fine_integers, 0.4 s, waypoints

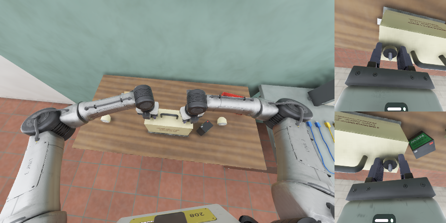R 409 -139 195, 0 0 -100, 13 -99 0, 39. L 452 56 194, 0 0 -100, -22 -98 0, 39. Base. Head -7 66. Camera 219 -7 737, 41 -5 -91, -11 -99 0
40906,-13922,19497,31332,1984,-24,3911,45236,5613,19439,31199,-3410,-5,3918,0,0,0,-1151,11506

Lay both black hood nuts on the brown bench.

40864,-13961,19496,31334,1986,-18,11,45204,5589,19412,31194,-3425,-6,17,-22,-21,-3,-1154,11505
